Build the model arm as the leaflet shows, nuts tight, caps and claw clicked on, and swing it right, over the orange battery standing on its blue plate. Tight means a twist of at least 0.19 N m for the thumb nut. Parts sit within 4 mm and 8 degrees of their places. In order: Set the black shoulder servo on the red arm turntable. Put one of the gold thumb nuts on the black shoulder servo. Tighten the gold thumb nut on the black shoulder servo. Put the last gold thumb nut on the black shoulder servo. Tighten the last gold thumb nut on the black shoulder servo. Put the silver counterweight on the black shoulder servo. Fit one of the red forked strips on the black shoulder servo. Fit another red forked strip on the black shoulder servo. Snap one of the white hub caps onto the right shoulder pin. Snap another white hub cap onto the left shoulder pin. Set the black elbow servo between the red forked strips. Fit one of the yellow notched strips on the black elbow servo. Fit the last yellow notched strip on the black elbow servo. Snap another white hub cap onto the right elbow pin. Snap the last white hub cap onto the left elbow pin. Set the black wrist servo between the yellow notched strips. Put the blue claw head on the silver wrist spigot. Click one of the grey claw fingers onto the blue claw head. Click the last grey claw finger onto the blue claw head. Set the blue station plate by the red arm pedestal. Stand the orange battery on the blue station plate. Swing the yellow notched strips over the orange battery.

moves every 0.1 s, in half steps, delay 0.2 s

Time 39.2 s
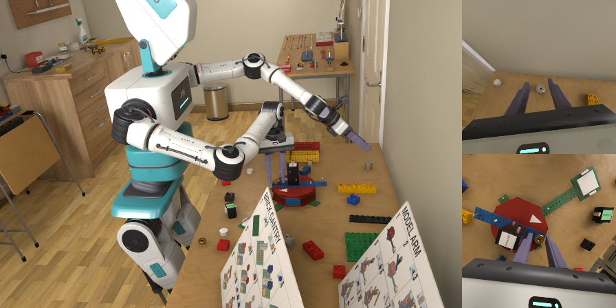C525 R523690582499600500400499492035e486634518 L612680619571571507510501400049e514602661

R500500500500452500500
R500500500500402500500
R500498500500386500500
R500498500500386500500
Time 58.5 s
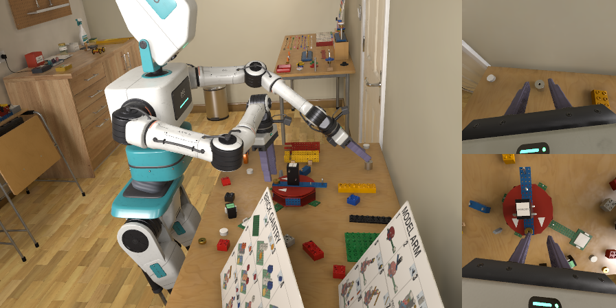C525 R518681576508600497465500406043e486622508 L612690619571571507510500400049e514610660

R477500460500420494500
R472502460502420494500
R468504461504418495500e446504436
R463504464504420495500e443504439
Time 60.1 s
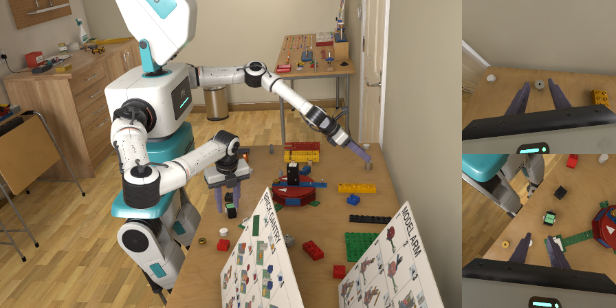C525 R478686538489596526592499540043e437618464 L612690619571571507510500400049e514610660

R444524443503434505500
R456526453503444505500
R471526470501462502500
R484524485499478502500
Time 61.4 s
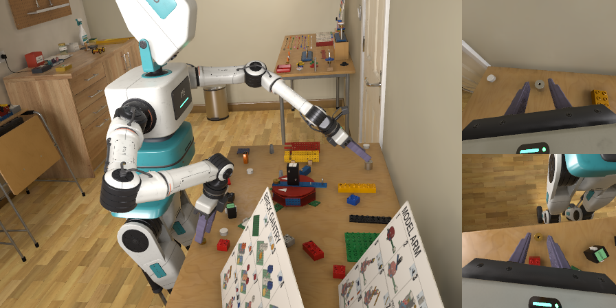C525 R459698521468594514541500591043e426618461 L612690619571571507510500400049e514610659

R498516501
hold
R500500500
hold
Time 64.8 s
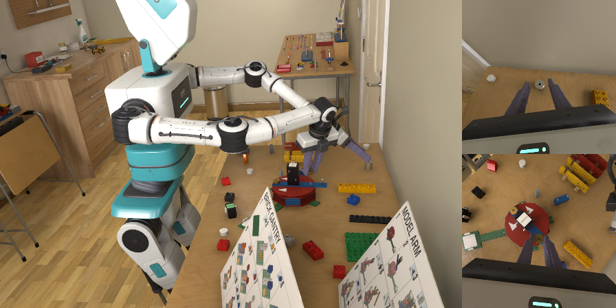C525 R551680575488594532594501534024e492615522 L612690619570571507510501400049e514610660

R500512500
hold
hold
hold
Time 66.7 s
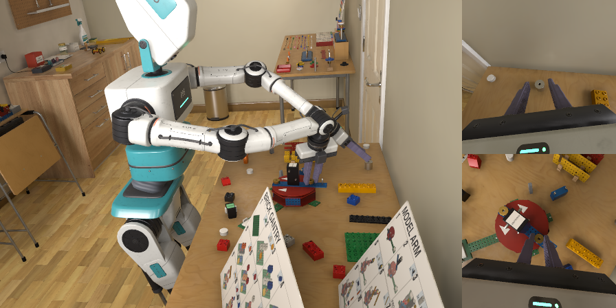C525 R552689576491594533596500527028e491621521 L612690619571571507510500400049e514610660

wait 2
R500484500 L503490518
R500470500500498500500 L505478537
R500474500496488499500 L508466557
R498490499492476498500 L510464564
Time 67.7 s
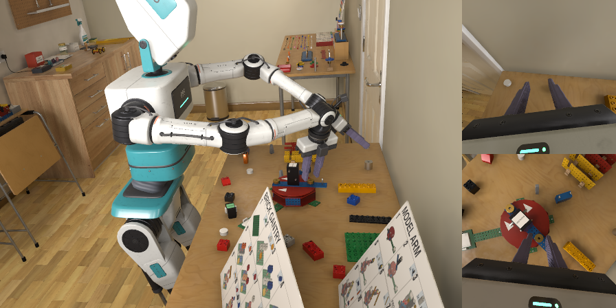C525 R552684576488596526591500542035e492617526 L614682633571571507510500400049e512605671

R500504500487448488500
R500504500488448486500
R502502501488446484500
R502502501490448484500
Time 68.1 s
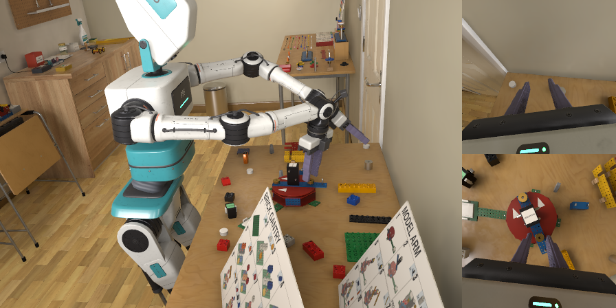C525 R551684576488599512568500574038e493614533 L615680636571571507510500400049e512604674

R502504501493454488500
R502506501497464489500
R502516501498480493500
R501526498499492498500
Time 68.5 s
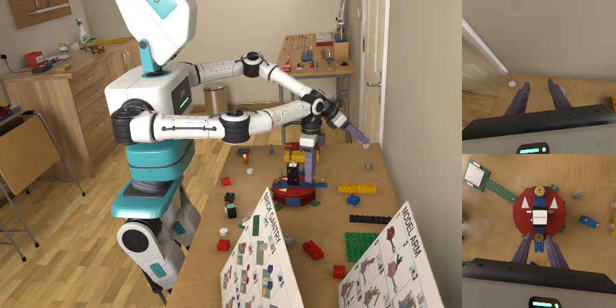C525 R552685576497600501534500594038e493613531 L615680636571571507510501400049e512604674

R499518502
R500506500
hold
hold
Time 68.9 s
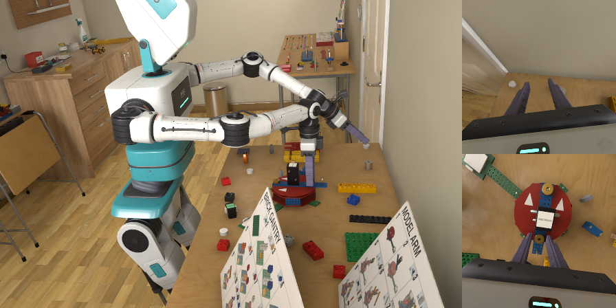C525 R552689576500600500525500597038e493615530 L615680636570571507510501400049e512604673

R500500500500500500462
hold
hold
hold
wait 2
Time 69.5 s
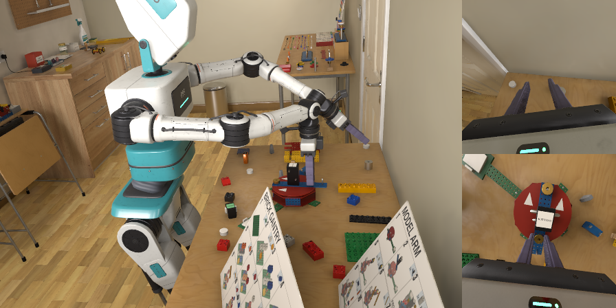C525 R552689576500600500525500597024e493615530 L615680636571571507510501400049e512604673

R500500500500526500500
R500500500500574500500
R500500500500604500500
R500500500500612500500
R500500500500614500500
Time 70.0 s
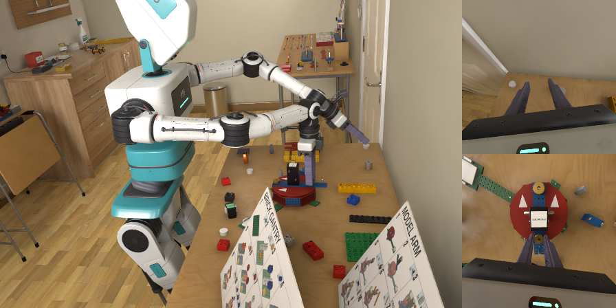C525 R552689576500600500549500587024e493615530 L615680636571571507510501400049e512604673

R500500500500614500500
R500500500500614500500
R500500500500614500500
R500500500500614500500
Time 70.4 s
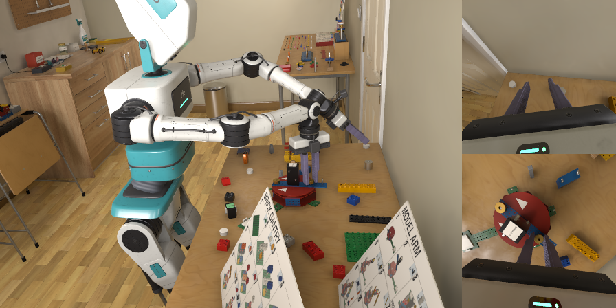C525 R552689576500600500598500519024e493616530 L615680636571571507510501400049e512604673

R500500500500614500500
R502500501500614500500
R502500501500614500500
R502500501501614498500
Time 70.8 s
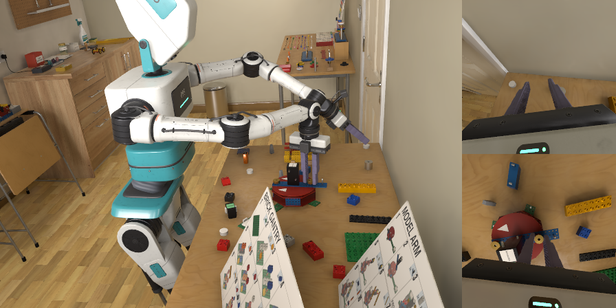C525 R552689576500600500577500437024e493616530 L615680636571571507510501400049e512604673

R500500500501614498500
R502500501500616500500
R502500501500616500500
R502500501501614498500
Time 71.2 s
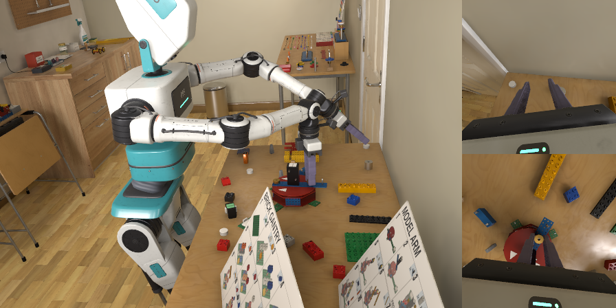C525 R552689576500600500501500400024e493616530 L615680636571571507510501400049e512604673

R502500501500614500500
R500500500500614500500
R500500500501614498500
R500500500500614500511
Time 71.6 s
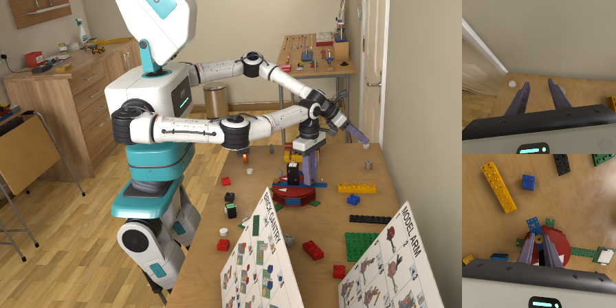C525 R552689576499600500423499436024e493617531 L615680636571571507510501400049e512604673

R502500501500614500500
R502500501500588500500
R500500500500540500500
R500500500500510500500
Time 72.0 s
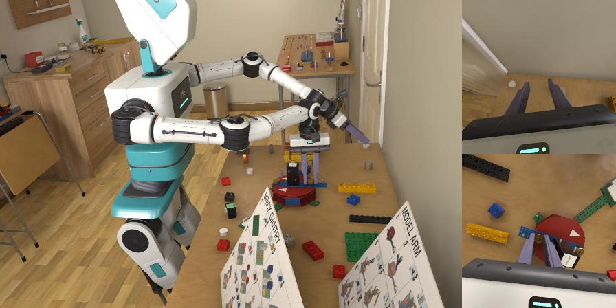C525 R552689576500600500402500518024e493618530 L615680636571571507510501400049e512604673

hold
hold
hold
hold
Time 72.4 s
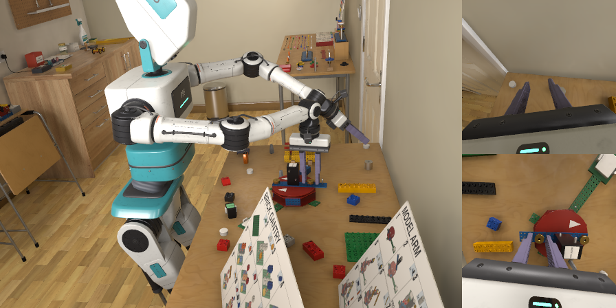C525 R552689576500600500407500536035e493618530 L615680636571571507510501400049e512604673

R498500499500450500500
R498500499500400500500
R500500500500386500500
R500500500500386500500
R500500500501384498500
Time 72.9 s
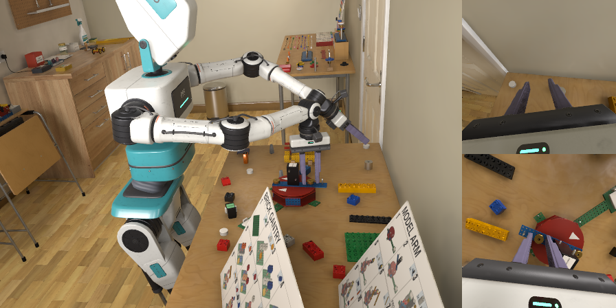C525 R552689576500600500401500488035e493618530 L615680636571571507510501400049e512604673

R500500500501384498500
R500498500500386500500
R500498500500386500500
R500500500500384500500
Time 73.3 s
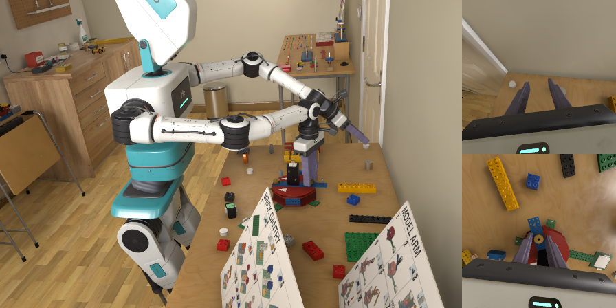C525 R552689576500600500446500416035e493617530 L615680636571571507510501400049e512604673

R500502500500384500500
R500500500500384500500
R500500500500384500500
R500500500500386500500
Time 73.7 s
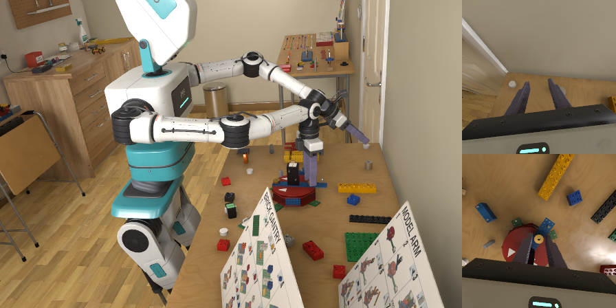C525 R552689576500600500531500405035e493616530 L615680636571571507510501400049e512604673

R500500500500386500500
R500500500501384498500
R500500500500384500500
R500498500500386500500
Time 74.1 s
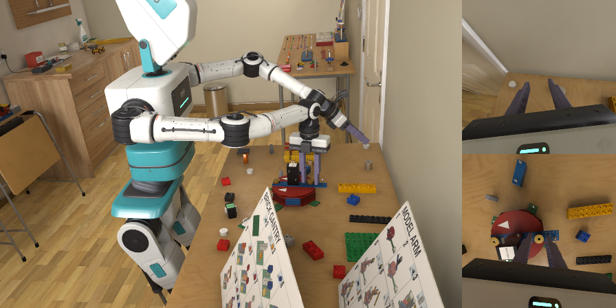C525 R552689576500600500593500464035e493615530 L615680636571571507510501400049e512604673

R500498500500386500500
R500500500500384500500
R500500500500384500500
R500500500500386500500
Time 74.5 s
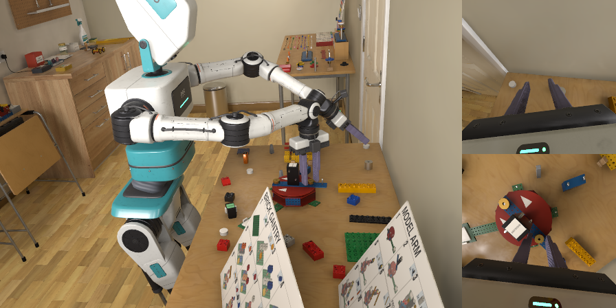C525 R552689576500600500587500549035e493615529 L615680636571571507510501400049e512604673

R500500500500386500465
R500500500500384500500
R500500500498392499500
R500500500498434499500
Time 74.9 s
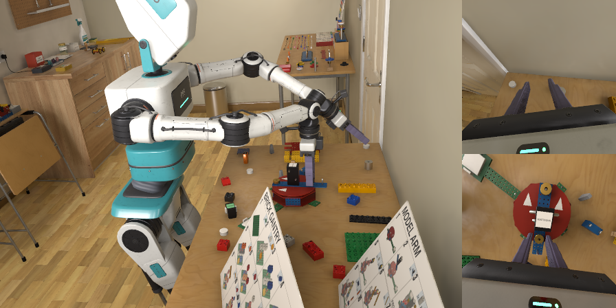C525 R552689576500600500517500599035e493614529 L615680636571571507510501400049e512604673

R500500500500478500500
hold
hold
hold
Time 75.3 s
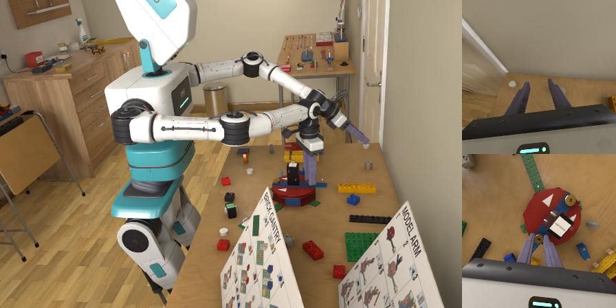C525 R552689576500600500476500597024e493614530 L615680636571571507510501400049e512604673

hold
R500500500500550500500
R500500500500598500500
R500500500500614500500
R500500500500614500500
R500500500500614500500
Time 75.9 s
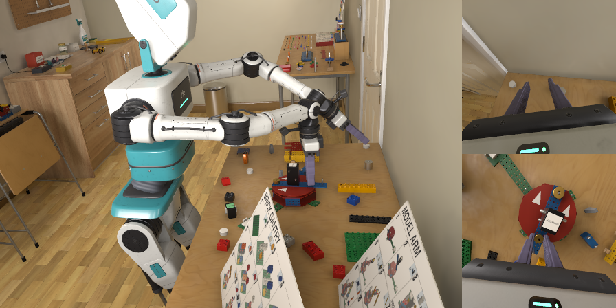C525 R552689576500600500513500599024e493614530 L615680636571571507510501400049e512604673

R500500500500616500500
R498500499500616500500
R498500499502616501500
R498500499502616501500
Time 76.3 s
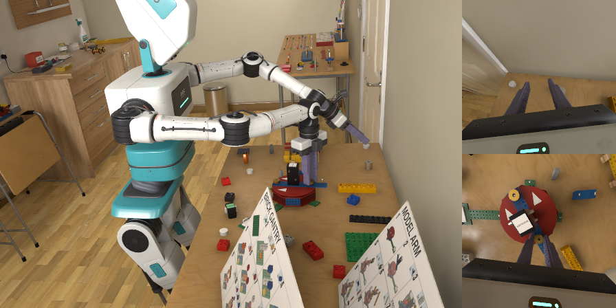C525 R552689576500600500585500553024e493615530 L615680636571571507510501400049e512604673

R498500499500614500500
R498500499500614500500
R498500499500616500500
R498500499500616500500
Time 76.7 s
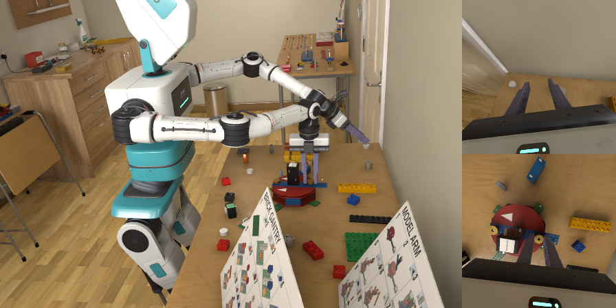C525 R552689576500600500595500468024e493615530 L615680636570571507510501400049e512604674

R498500499500614500500
R498500499502614501500
R498500499502616501500
R498500499499616502500
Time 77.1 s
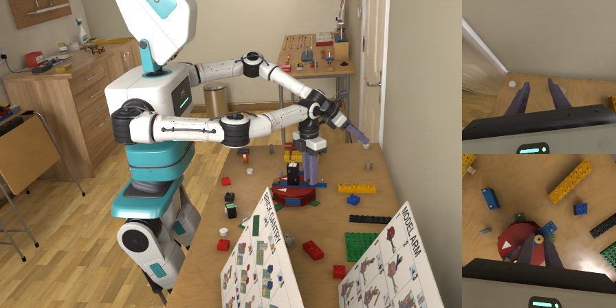C525 R552689576500600500535500406024e493615529 L615680636570571507510501400049e512604673

R498500501501616502500e498512501
R498500501502616501500
R498500501500614500500
R498500501500614500500
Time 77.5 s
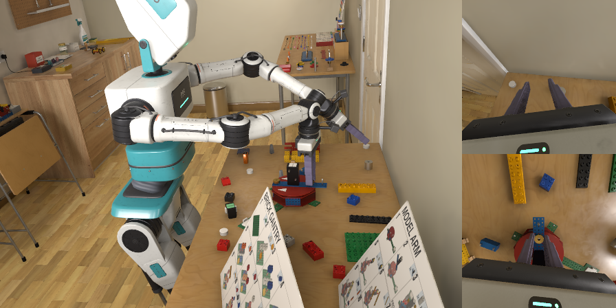C525 R552689576500600500449500414024e493616530 L615680636570571507510500400049e512604673

R498500501502616501511
R499500502502616501500
R499500502500606500500
R499500502500566500500
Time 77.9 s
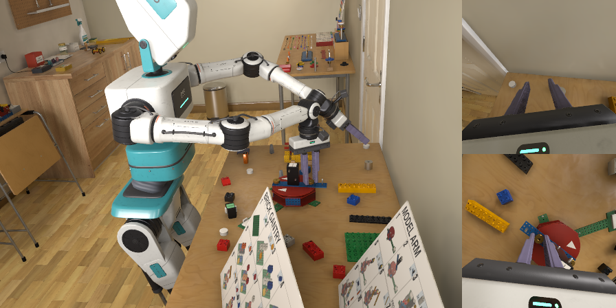C525 R552689576500600500401500485024e493618530 L615680636570571507510501400049e512604673

hold
hold
R500500500500500500500
hold
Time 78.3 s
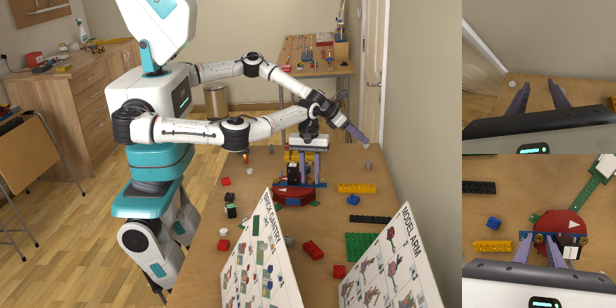C525 R552689576500600500406500535035e493618530 L615680636571571507510501400049e512604674

hold
R500500500500450500500
R500500500500402500500
R501500498500386500500
R501500498500384500500
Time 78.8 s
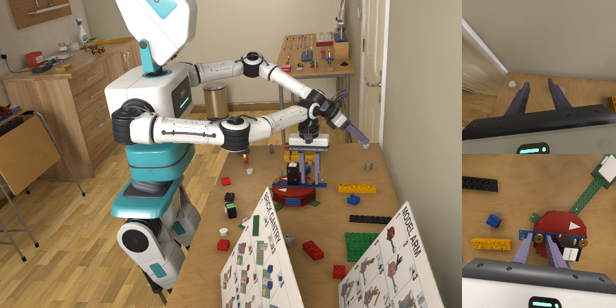C525 R552689576500600500402500520035e493618530 L615680636571571507510501400049e512604673

R500500500500384500500
R500500500500384500500
R500500500501384498500
R500500500501386498500
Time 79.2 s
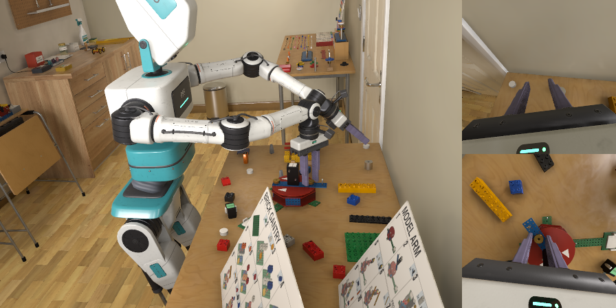C525 R552689576500600500422500437035e493617530 L615680636571571507510501400049e512604673

R500500500500386500500
R500500500500384500500
R500500500500384500500
R500500500500386500500
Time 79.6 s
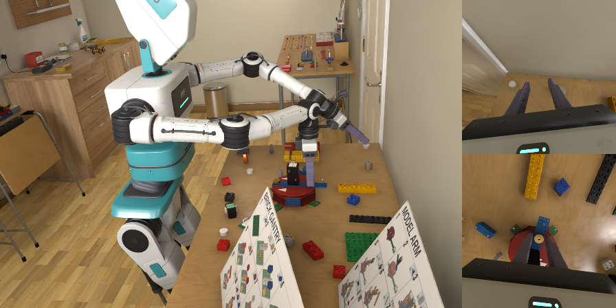C525 R552689576500600500499500400035e493616529 L615680636571571507510501400049e512604673

R500500500500386500500
R500500500500384500500
R500500500500384500500
R500500500500384500500
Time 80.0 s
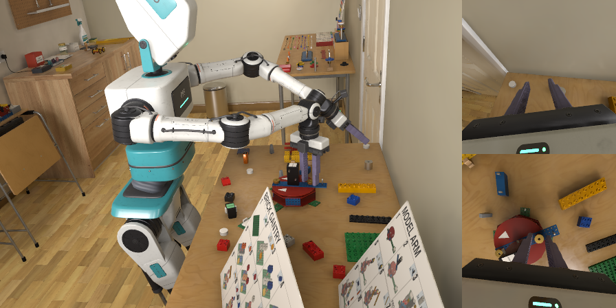C525 R552689576500600500577500436035e493616530 L615680636571571507510501400049e512604673

R500500500500384500500
R500500500500384500500
R500500500500386500500
R500500500500386500500
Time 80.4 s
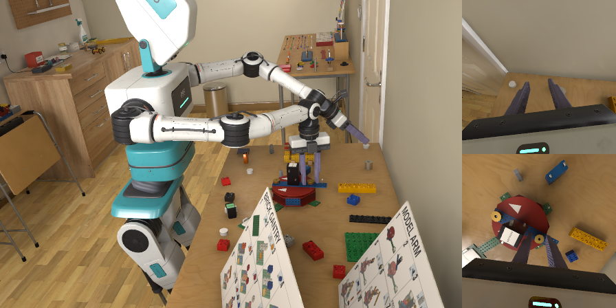C525 R552689576500600500598500520035e493615530 L615680636571571507510501400049e512604673

R501500498500384500500
R501500498500384500465
R500500500500384500500
R500500500500394500500
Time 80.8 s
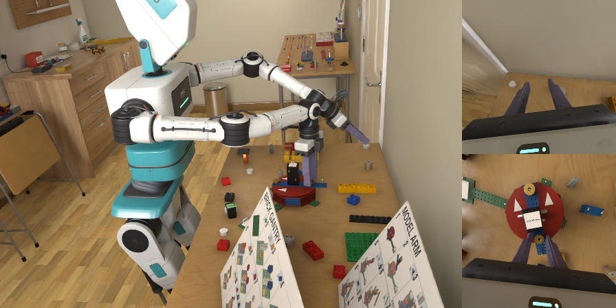C525 R552689576500600500547500588035e493615530 L615680636571571507510501400049e512604673

R500500500500434500500
hold
hold
R500500500500500500500
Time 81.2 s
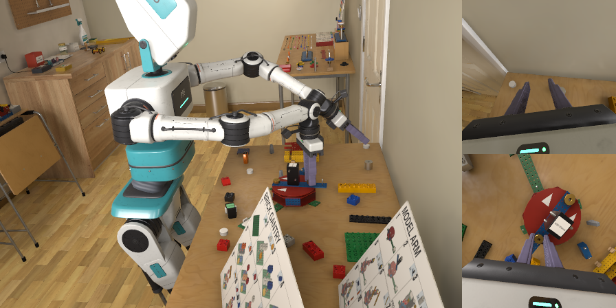C525 R552689576500600500477500597024e493614529 L615680636571571507510501400049e512604673

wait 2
R500500500500550500500
R500500500500598500500
R500500500500614500500
R500500500500616500500
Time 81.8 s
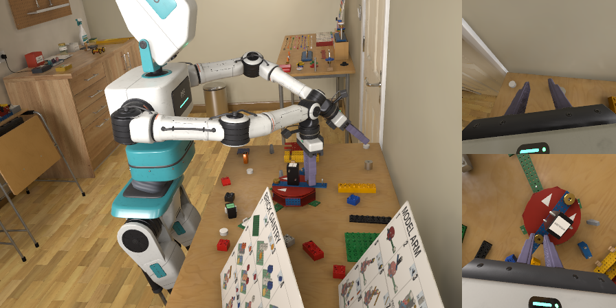C525 R552689576500600500491500600024e493614529 L615680636571571507510501400049e512604673

R501500498500616500500
R501500498500614500500
R501500498500616500500
R501500498500616500500
